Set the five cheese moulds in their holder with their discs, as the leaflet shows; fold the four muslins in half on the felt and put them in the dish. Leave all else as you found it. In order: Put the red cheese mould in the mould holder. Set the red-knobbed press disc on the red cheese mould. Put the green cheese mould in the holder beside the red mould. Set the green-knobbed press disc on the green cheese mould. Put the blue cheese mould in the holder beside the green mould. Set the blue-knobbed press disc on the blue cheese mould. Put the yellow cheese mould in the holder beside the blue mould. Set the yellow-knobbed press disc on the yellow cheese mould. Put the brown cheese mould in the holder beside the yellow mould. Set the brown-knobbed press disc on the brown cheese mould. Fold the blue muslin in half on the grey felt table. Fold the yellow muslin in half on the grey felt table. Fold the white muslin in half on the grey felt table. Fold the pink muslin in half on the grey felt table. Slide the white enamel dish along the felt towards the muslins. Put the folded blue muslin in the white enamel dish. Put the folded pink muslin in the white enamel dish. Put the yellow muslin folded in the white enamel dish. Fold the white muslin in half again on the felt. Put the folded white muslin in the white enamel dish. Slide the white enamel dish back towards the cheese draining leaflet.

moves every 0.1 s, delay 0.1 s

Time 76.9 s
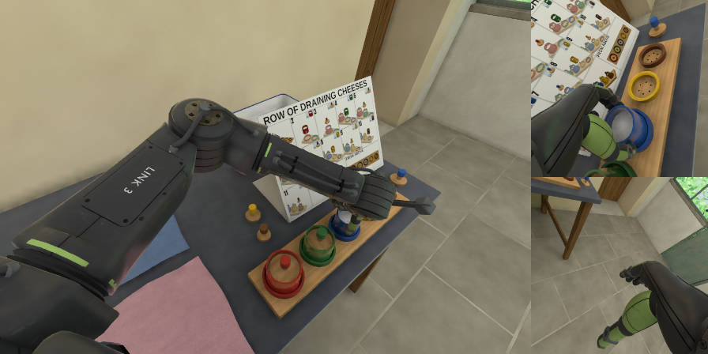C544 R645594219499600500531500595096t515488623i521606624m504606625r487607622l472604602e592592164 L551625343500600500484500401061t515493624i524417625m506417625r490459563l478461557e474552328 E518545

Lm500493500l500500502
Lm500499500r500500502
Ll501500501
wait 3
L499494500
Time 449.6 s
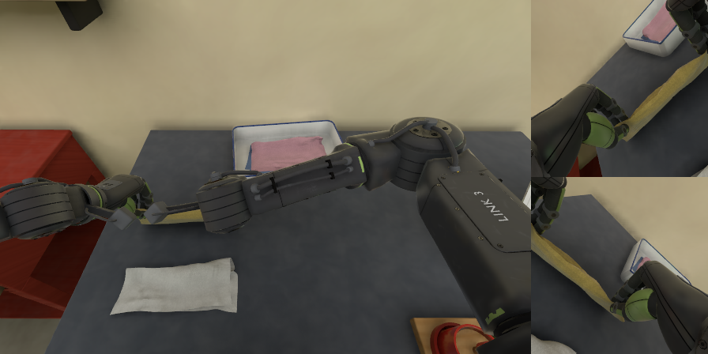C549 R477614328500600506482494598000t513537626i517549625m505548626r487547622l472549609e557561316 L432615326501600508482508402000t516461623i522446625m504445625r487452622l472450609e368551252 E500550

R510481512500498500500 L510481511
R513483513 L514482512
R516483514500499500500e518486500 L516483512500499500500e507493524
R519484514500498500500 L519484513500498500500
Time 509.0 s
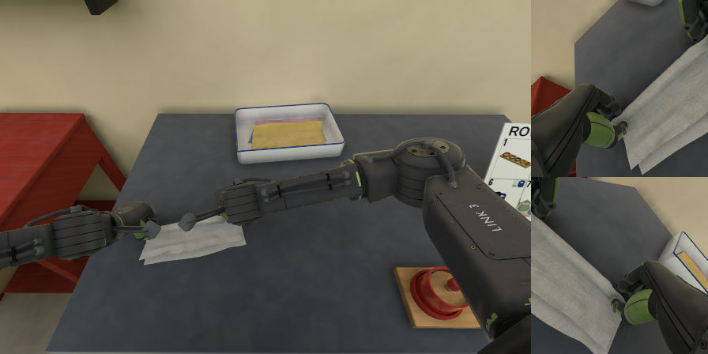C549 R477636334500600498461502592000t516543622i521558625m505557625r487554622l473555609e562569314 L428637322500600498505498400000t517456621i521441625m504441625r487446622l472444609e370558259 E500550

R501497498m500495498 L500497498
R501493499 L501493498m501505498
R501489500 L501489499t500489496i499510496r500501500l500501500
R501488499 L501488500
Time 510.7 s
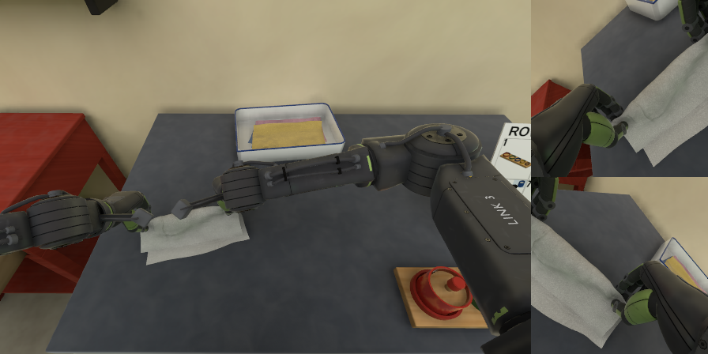C549 R477625333501600498461502592000t516543622i521557625m504557625r488553622l472554609e564563315 L429625321500600497505497400000t517456622i521441625m504442625r487447622l472445609e369555256 E500550

R504485503501501500500e502488502 L503485503501500500500
R506478504 L505478505e500494503
R509474506501501500500 L508473507501501500500e502493507
R511473507 L511473508502502501500e502493510
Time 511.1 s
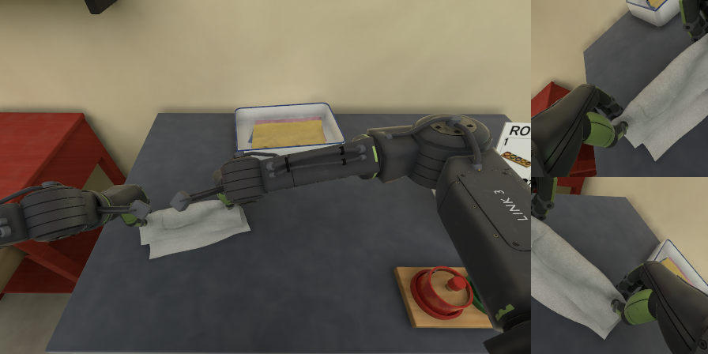C549 R478619335500600498462502592000t516543622i521557625m504557625r488553622l472554609e565559315 L430619322500600498505498400000t517456622i521441625m504442625r487447622l472445609e369553256 E500550

R513476506501501501500 L513476508
R516479506502501501500 L515479508501501500500
R518481506501501500500 L517481508501500500500
R521482507501501500500 L521482509501500500500
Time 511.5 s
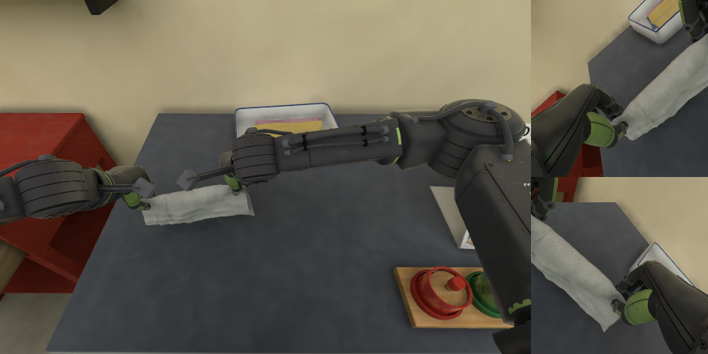C549 R484609338499600500463499593000t516543622i521557625m504557625r488553622l472554609e571553315 L435609326500600500503500400000t517456622i521441625m504442625r487447622l472445609e370551262 E500550

R524484507501501500500 L523484509501501500500
R526485508501502500500 L525485510
R527485508501502500500 L527486511501500500500
R529487509 L528487511502500500500
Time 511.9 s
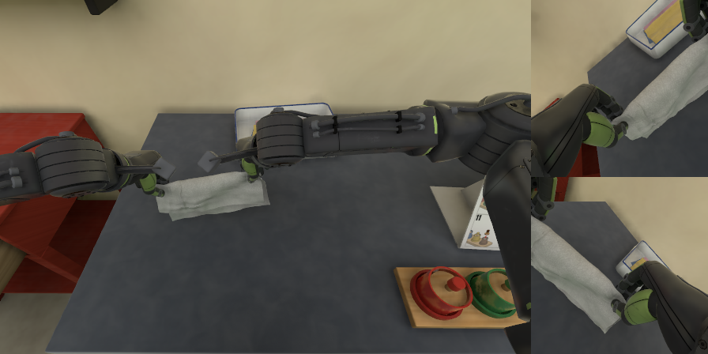C549 R493602341499600502465498594000t516543622i521557625m504557625r488553622l472554609e580549312 L444603331500600501502501400000t517456622i521442625m504442625r487447622l472445609e375549273 E500550

R529489508501501501500 L528489511m500505498
R528490508501502501500e524493489 L528490511501501500500e522495528
R528492508501502500500 L527491510501501500500e522492526
R527493507 L527493509
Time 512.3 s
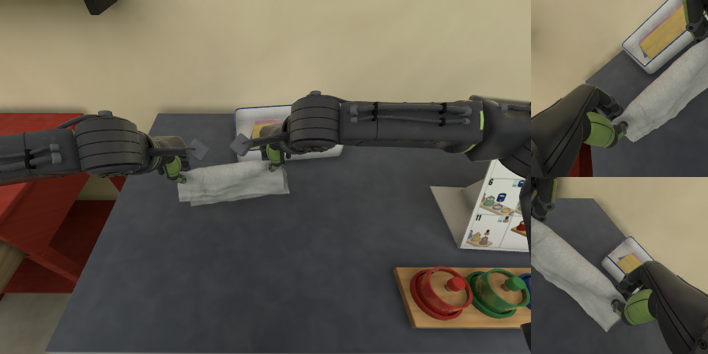C549 R505597345498600503467497594000t516543622i521557625m504557625r488553622l472554609e591547308 L456598336500600503501503400000t517456622i521442625m504442625r487447622l472445609e383548286 E500550

R527494506500501500500 L527494508501500500500
R528494505501502500500 L527494507
R528494505501502500500 L528494507501501500500
R528495504500502500500 L528495506
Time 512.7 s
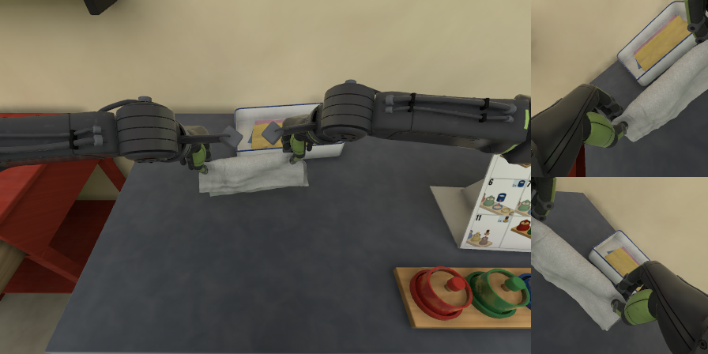C549 R517595348499600504469496595000t516543622i521557625m504557625r488553622l472554609e600546302 L467596340500600504501504400000t517457622i521442625m504442625r487447622l472445609e393546296 E500550

R528495504500502500500 L528496506
R528496503 L528496505
R529496503501501500500e518498483 L529496505501500500500e526495516
R529497502501502500500e518498482 L530496504501501500500
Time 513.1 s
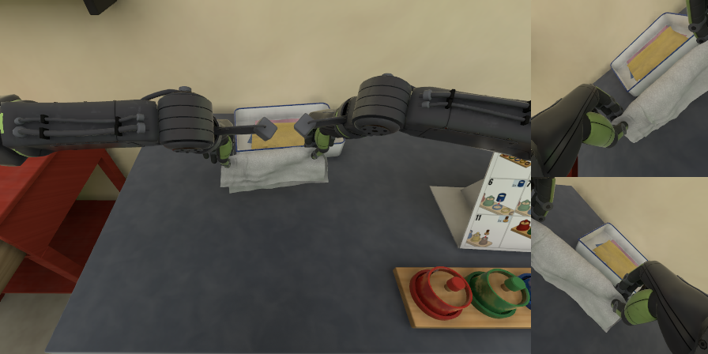C549 R529593351499600504472496596000t516543622i521557625m504557625r488553622l472554609e608546295 L479594344500600504501504400000t517457622i521442625m504442625r487447622l472445609e403545304 E500550

R528497502e517500482 L528497504
R523499501500502500500e512501486 L523499502
R517498501 L516499501
R508498500 L507498500
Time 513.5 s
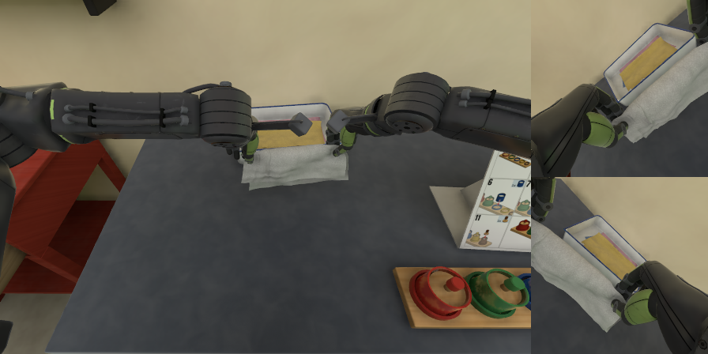C549 R541593352498600505474495596000t516543622i521557625m504557625r488553622l472554609e615546287 L491593346500600505500505400000t517457622i521442625m504442625r487447622l472445609e414544310 E500550

L501498500
hold
hold
hold
